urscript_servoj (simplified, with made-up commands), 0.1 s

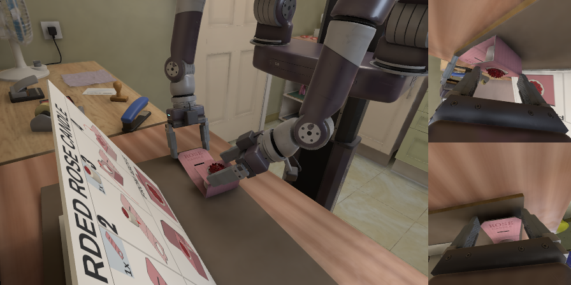R joints 7 36 49 83 64 20 -144, 427 -165 34, 9 30 -95, -96 28 -1, 88. L joints -6 39 54 76 108 46 -161, 472 -8 77, 29 -71 -64, 90 42 -6, 81. Torso joints 911. Base. Camera 849 313 434, -64 -58 -51, -70 72 5
right: servoj([0.1266, 0.6268, 0.8558, 1.4409, 1.1250, 0.3546, -2.5048])
right: rq_move(16)
left: servoj([-0.1071, 0.6777, 0.9357, 1.3187, 1.8930, 0.7988, -2.8083])
left: rq_move(36)
set_torso([0.911])
set_base([0.000, 0.000, 0.0000])

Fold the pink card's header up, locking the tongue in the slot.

right: servoj([0.1264, 0.6277, 0.8547, 1.4407, 1.1228, 0.3557, -2.5057])
right: rq_move(26)
left: servoj([-0.0882, 0.7287, 0.8949, 1.2887, 1.7844, 0.8306, -2.7703])
left: rq_move(35)
set_base([0.000, 0.000, 0.0001])
